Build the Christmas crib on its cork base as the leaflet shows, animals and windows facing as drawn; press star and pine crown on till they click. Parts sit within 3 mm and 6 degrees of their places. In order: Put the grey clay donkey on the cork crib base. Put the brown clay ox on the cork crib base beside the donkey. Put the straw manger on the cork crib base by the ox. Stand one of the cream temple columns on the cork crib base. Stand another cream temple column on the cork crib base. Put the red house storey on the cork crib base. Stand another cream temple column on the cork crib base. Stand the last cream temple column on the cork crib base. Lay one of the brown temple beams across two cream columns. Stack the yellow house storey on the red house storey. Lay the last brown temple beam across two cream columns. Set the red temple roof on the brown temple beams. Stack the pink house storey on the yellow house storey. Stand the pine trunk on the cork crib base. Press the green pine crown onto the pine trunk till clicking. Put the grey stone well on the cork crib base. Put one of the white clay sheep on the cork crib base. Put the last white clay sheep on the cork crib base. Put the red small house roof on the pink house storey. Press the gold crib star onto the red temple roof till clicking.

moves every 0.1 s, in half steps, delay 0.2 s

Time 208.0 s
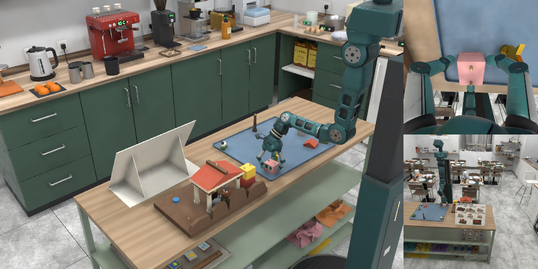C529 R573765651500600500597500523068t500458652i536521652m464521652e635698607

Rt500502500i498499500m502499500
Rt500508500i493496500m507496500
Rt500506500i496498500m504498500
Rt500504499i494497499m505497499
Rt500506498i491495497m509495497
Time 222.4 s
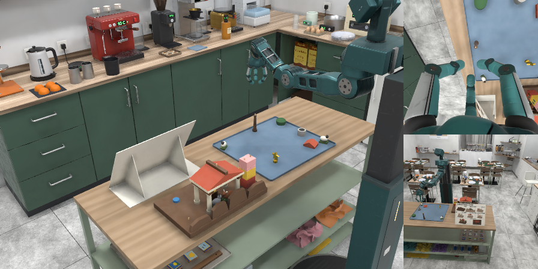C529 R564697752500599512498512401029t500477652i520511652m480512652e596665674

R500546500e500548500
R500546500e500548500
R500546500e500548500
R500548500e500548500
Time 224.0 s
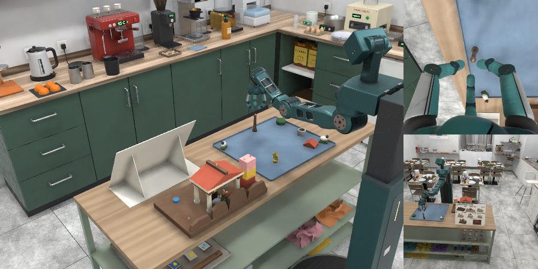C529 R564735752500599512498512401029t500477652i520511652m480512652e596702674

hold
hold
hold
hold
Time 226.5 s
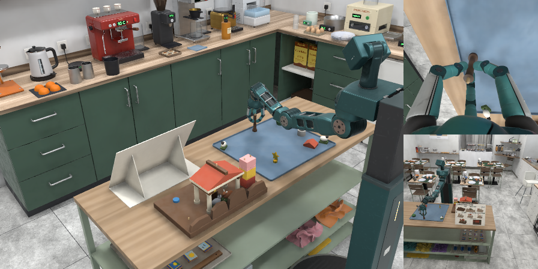C529 R564755751500599512498512401013t500485652i512507653m488507653e597714672

Rt500507495i489494493m511494493
Rt500508495i488493492m512493492
Ri489494493
Rm511494494
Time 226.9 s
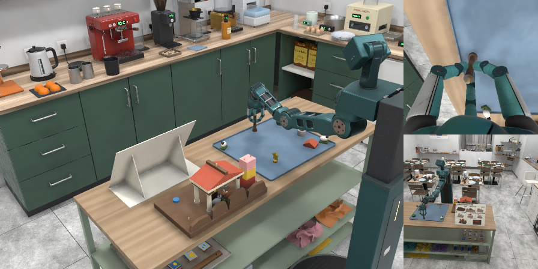C529 R564755751500599512498512401011t500486652i511507653m489507653e597714672

Rt500507497
hold
hold
R500482500
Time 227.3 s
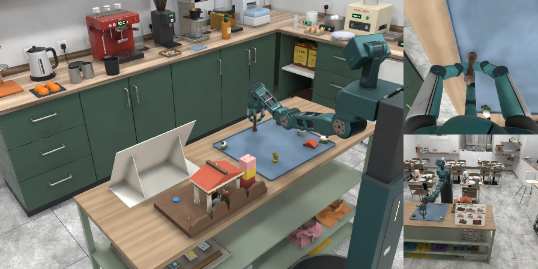C529 R564755751500599512498512401010t500486652i511507652m489506652e597714672

R500460500
R498436498
R494420496
R488402494500498500500
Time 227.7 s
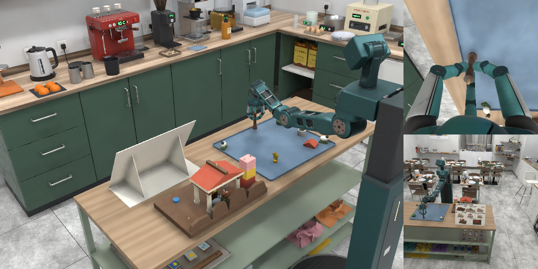C529 R564750751500599512498512401010t500486652i511507652m489506652e597713672

R480388489500496500500
R467380481500492500500
R453380473500490500500
R437388462498486500500
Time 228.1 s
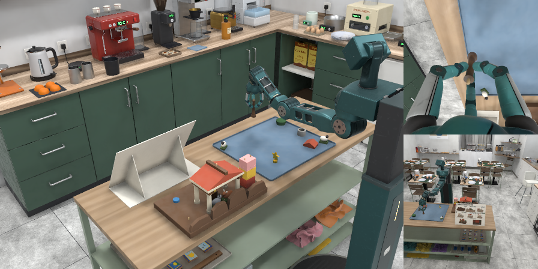C529 R561728750500599513500513401010t500486652i511507652m489506652e594702674

R423400452498484500500
R412414441500480500500
R410428431500478500500
R410440421500476500500
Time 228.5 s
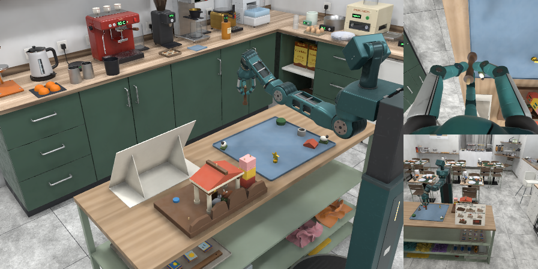C529 R547706741499599512511512401010t500486652i511506652m489506652e588681671

R411450411500476500500
R411460405498474500500
R413466401498474500500
R417472396498474500500
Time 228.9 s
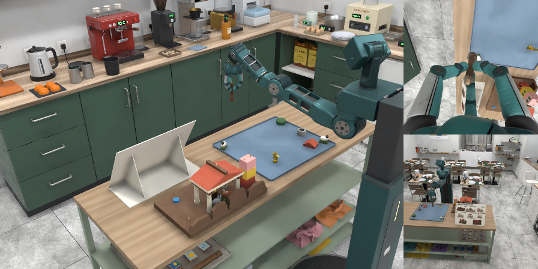C529 R528694724497599511528512405010t500486652i511506652m489506652e579668661

R421478392498474500500
R425482390500474500500
R427486388500474500500
R431492384498474500500
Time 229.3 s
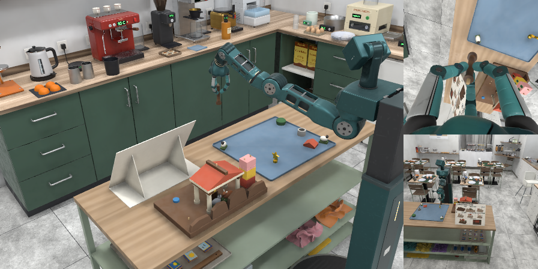C529 R510688702495599510546511412010t500486652i511506652m489506652e572662650

R434490382498474500500
R438496378498474500500
R442496378498474500500
R448500375498472500500
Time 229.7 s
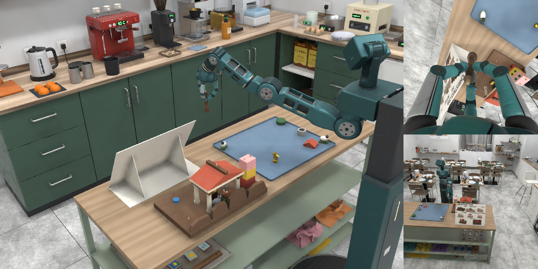C529 R496686678494599508561510422010t500486652i511506652m489506652e565661637

R452502373500472500500
R458506373500474500500
R462508371498474500500
R466512369498474500500i491494495m510493494
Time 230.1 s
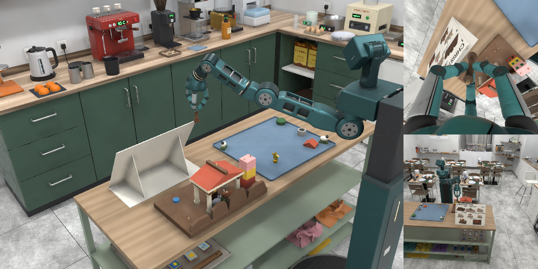C529 R485687651493600507576510435010t500485652i511506652m489506652e560661624

R470514369498474500500
R476518369498474500500
R480520369498474500500
R484528368500474500500i491494495m510493494
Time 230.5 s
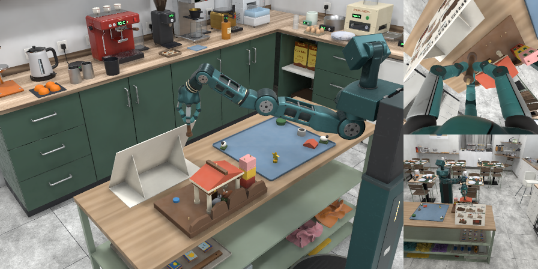C529 R478689624492600504587509451010t500485652i511506652m489506652e557663610

R488532370500474500500i491494495m510493494
R492540372500476500500i491494495m510493494
R494548374498476500500i491494495m510493494
R498562380498478500500i491494495m510492494
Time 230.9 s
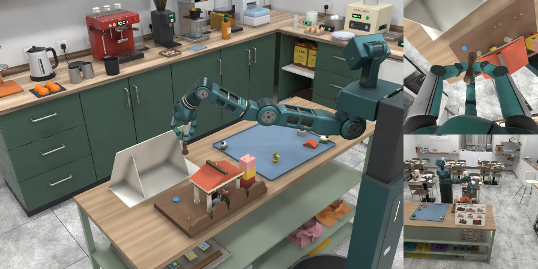C529 R475695596491600503594509468010t500485652i511506652m489506652e556667596

R501574388498480500500i491494495m510492494
R507590404500482500500i491494495m510492494
R512602420500484500500i491494495m510492494
R512610444500488498500i491494495m510492494
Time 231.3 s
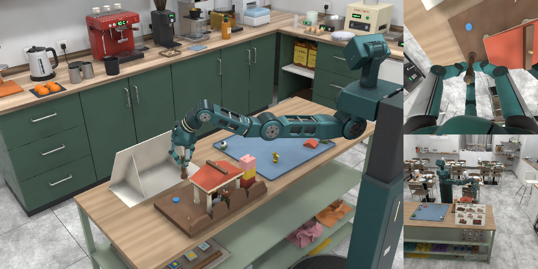C529 R474709572491600501598509483010t500485652i511506652m489506652e556676584

R509604464498492498500i491494495m510492494
R507592482498496500500i491494495m510492494
R504580490i491494495m510492494
R502562496i491493495m510492494
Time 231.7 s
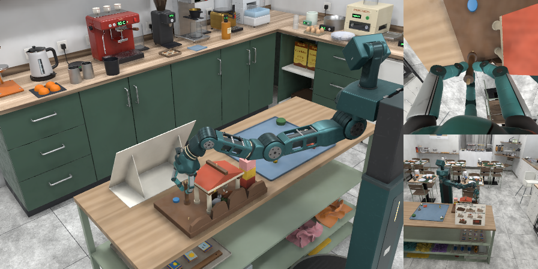C529 R477731561492600500599508491010t500485652i511506652m489506652e558695578

R500546498i491493495m510492494
R500526500t500508496i491493495m510492494
Ri491493495m510492494
Ri491493495m510492494
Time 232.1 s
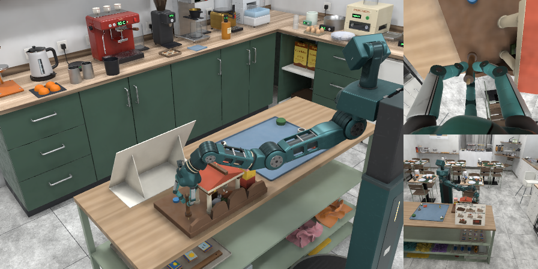C529 R477743560492600500599508491010t500485652i511506652m489506652e560705577

Ri491493495m510492494
Ri491493495m510492494
Ri491493495m510492494
R500500502i491493495m510492494
R502504504500500498500i491493495m510492494
R502508504498500496500i491493495m510492494
R502508502i491493495m510492494
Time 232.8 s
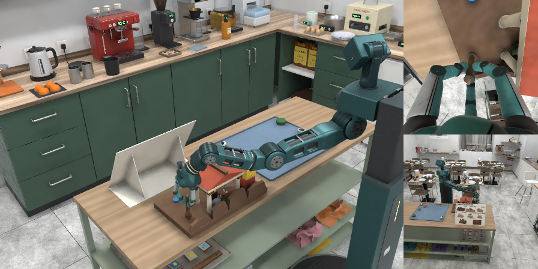C529 R477744560492600500599508491010t500485652i511506652m489506652e560706577

R500508500i491493495m510492494
R500510500i491493495m510492494
R500510500i491493495m510492494
R500510500i491493495m510492494
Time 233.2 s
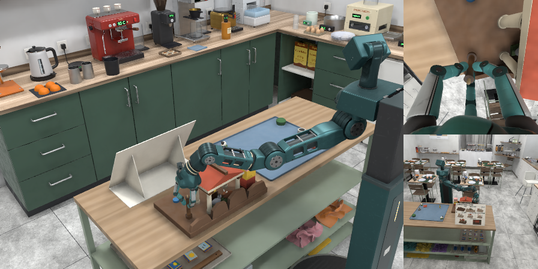C529 R477746560493600499599506491010t500485652i511506652m489506652e560706578

R500508500i491493495m510491494
R500508500i491493494m510491493
Ri491493494m510491493
Ri491493494m510491493
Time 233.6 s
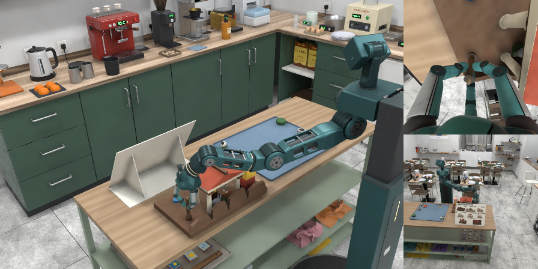C529 R477748560493600499599506491010t500485652i511506652m489506652e560706578

Ri492493495m510491494
Ri492493495m509491494
Ri492493495m509491494
Rt500504498i496496497m505496497
Rt500499500i499500500m501500500
Ri501500500m499500500
Rt500499500i501501500m499501500
Rt500498500i502501500m498501500
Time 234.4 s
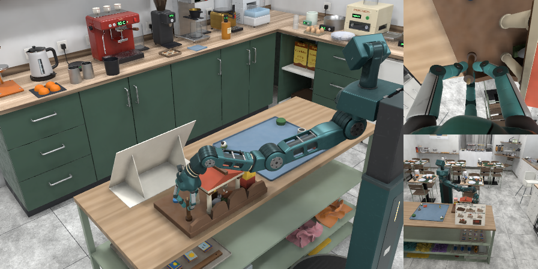C529 R477748560493600499599506491012t500484652i512507653m488507653e560707578

Rt500497500i502501500m498501500
Rt500495500i505503500m495503500
Rt500497500
hold
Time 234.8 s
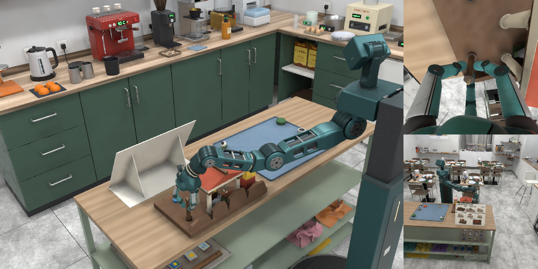C529 R477748560493600499599506491017t500482652i514508653m486508653e560707578

Ri502501500
R502492500
R502476500
R500452502
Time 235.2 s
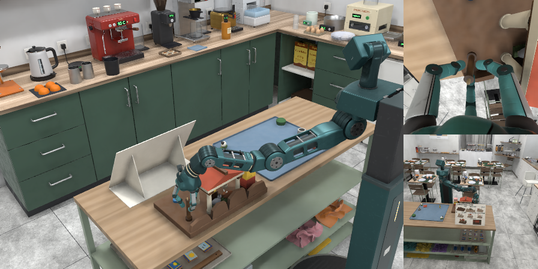C529 R477748560493600499599506491025t500479652i518510652m482510653e560707578

R498432504
R496414514500502500500
R493400530500504500500
R488394552500508500500
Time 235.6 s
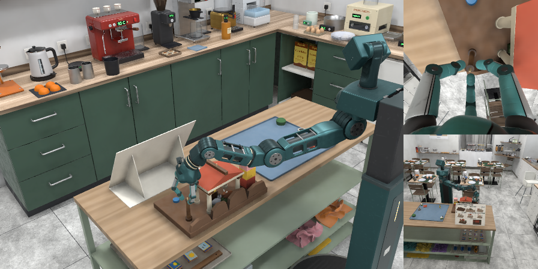C529 R477737561493600499599507491025t500479652i518510652m482510653e559702578

R484400576500514500500
R483414597500518500500
R481428613500520500500
R486444622500520500500t500498501i502501500m498501500
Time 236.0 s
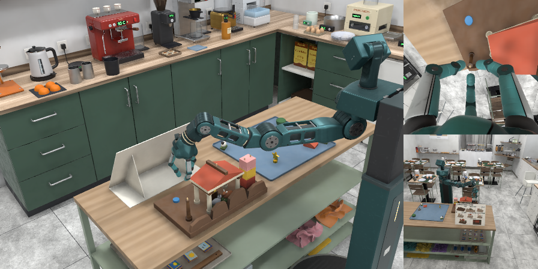C529 R474716573493600500598507483025t500479652i518510652m482510653e556686583

R494454628498522500500
R502466630498522502500t500496500i504502500m496502500
R506472632500522502500
R510480632500522500500t500496500i504502500m496502500
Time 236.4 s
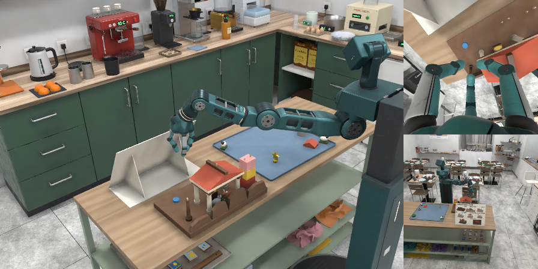C529 R472705599493600500595506468028t500478653i519511652m481511653e555671596

R514482632500524500500t500496500i503502500m497502500
R520486631500524502500t500495500i504502500m496502500
R524490633500524502500t500496500i504502500m496502500
R528494633500522500500t500496500i504502500m496502500
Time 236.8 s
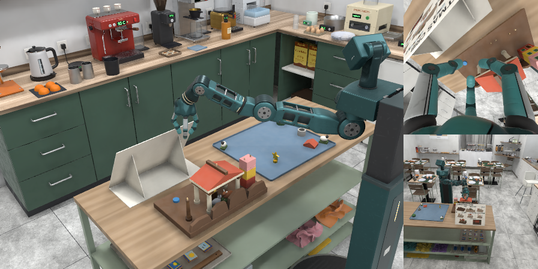C529 R475701626492600500588507453038t500473653i523513652m477513653e555669610

R534494631500522500500t500497500
R540498629500524500500t500496500i504502500m496502500
R544500627500524500500t500496500i504502500m496502500
R548502625500524500500t500496500i504502500m496502500
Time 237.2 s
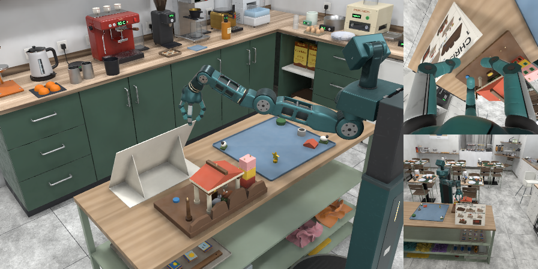C529 R481700654492600501579507439047t500468652i527516653m473516653e558668624

R554504624500524502500t500495500i504502500m496502500
R543504597500518502500i503502500
R521504547t500498500
R504500508
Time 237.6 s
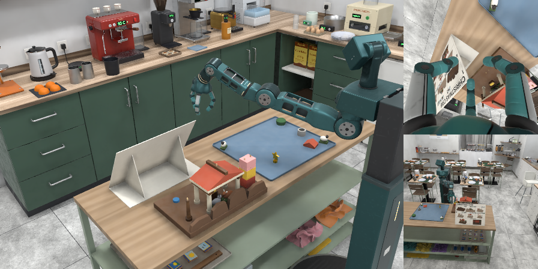C529 R492700680491600502567507426057t500463653i532518653m468518653e563668638

hold
hold
R527504549500510500500t500499500i501501500m498501500
R555508598500520500500t500498500i502501500
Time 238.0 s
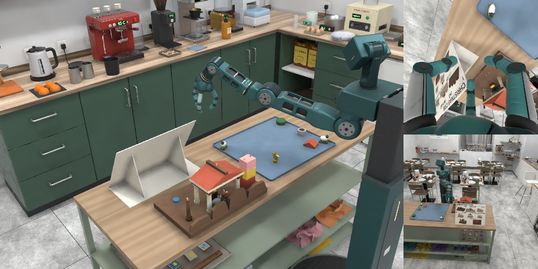C529 R493700683491600502566507425060t500461653i533519653m467519653e564669641

R574512622500524500500t500496500i504502500m496502500
R575512616500522502500t500498500i502501500m498501500
R577516610500522502500t500496500i503502500m497502500
R579516604500524500500
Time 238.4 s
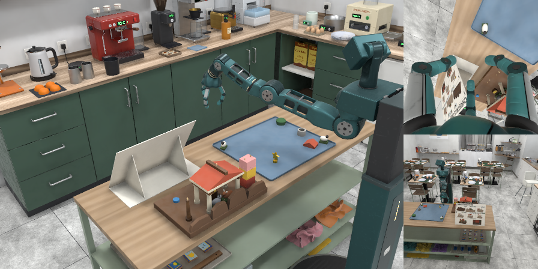C529 R504702702491600503556507417065t500459653i535520653m465520653e569669649

R585518602500524500500t500498500
R591518599500522502500
R595522597500522502500
R595526591500522500500
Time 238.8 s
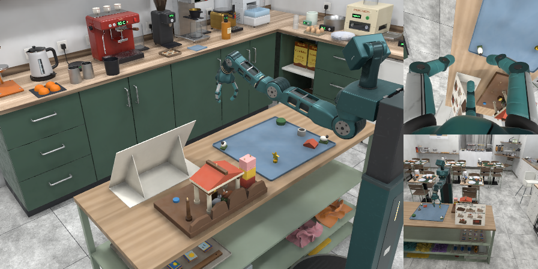C529 R522706724491600504541508409070t500456653i537522653m463522653e578671660

R599528587502524500500
R600528581502522500500
R606534575500522500500
R608536571500522500500
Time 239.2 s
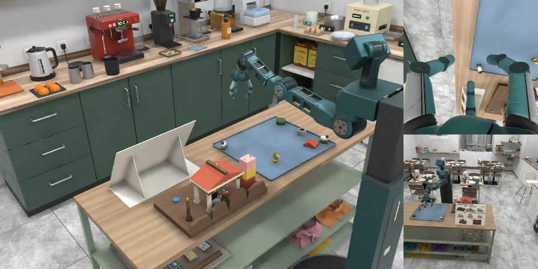C529 R542711743491599506525508404071t500456653i538522653m463522653e588675670

R612542565500522502500
R612544559502522502500
R614550553502520500500
R611554549500520500500
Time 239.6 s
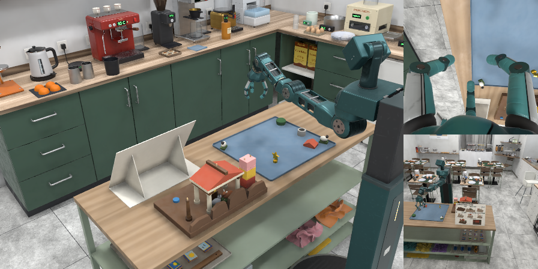C529 R565719757491599507510508401071t500456653i538522653m463522653e599682678

R609564543500520500500
R605572535500520500500
R591580527502516500500
R575580522502512500500
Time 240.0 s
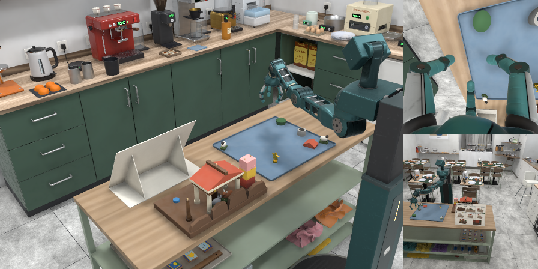C529 R589732766492599508495508400071t500456653i538522653m463522653e611692683

R552578514500510500500
R534570509
R518558505500504500500
R508546502
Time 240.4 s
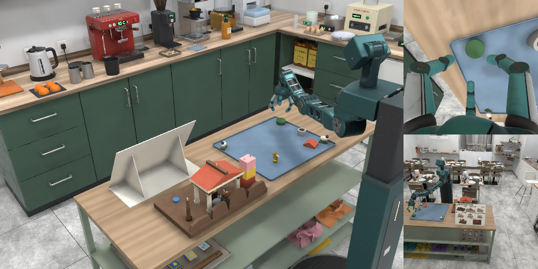C529 R603748771492599509486508401071t500456653i538522653m463522653e620703684

R504524500
R502508500
hold
hold
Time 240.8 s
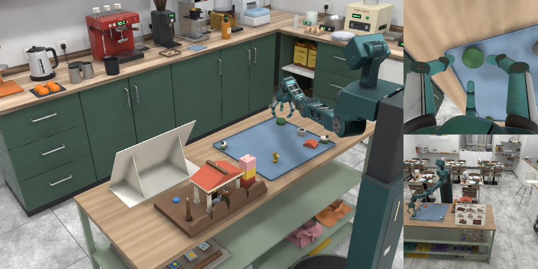C529 R605756771492599509485508401071t500456653i538522653m463522653e621706684

R498512500502500498500i499500500m501499500
R500526498t500501500
R500538498
R500538500
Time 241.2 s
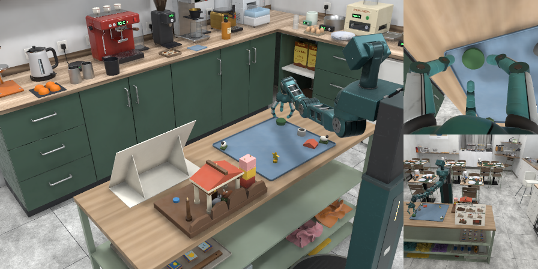C529 R605758771493599510485509402070t500456653i538522653m463521653e621707684

R500534500t500501500
R500526500
R500520500
R500516500
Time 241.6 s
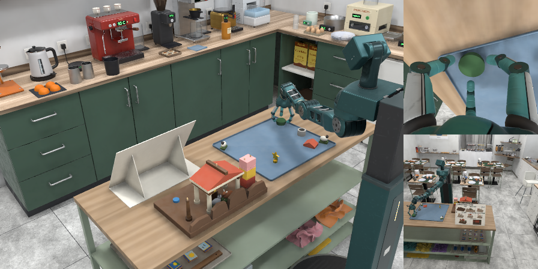C529 R605765771493599510485509402069t500457653i537521653m463521653e621709683

R500510500
hold
hold
Rt500503500i497499500m503498500
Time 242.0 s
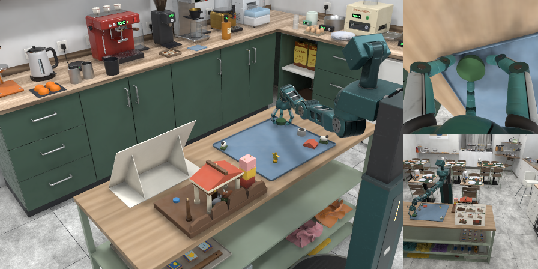C529 R605768771493599510485509402069t500457653i537521653m463521653e621709683

Rt500509500i493496500m508495500
Rt500512500i489494500m511494500
Rt500502499i498499499m503498499
Rt500505498i492495497m508495497
Rt500511496i486492495m515491494
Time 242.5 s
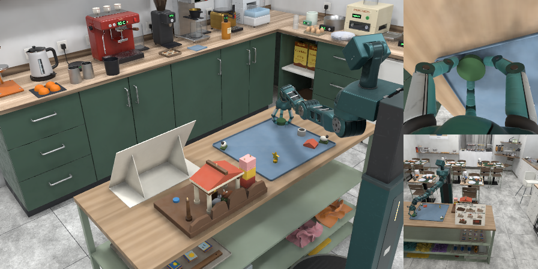C529 R605768771493599510485509402055t500465653i532518653m469518653e621709683

Rt500515496i481489494m519489493
Ri482490494
hold
hold
